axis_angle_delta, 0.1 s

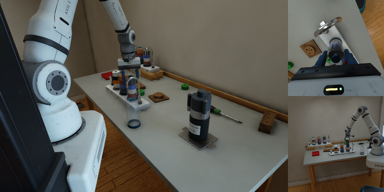R 473 -222 128, 1 0 -100, 0 100 0, 58. Base. Camera -412 -259 465, 90 -3 -44, -6 -100 -6

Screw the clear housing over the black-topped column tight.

position: -0.1 0.1 0.0; rotation: 0.01 0.02 -1.00 27.0; gripper: 5.1
base: 0.0 0.0 0.0
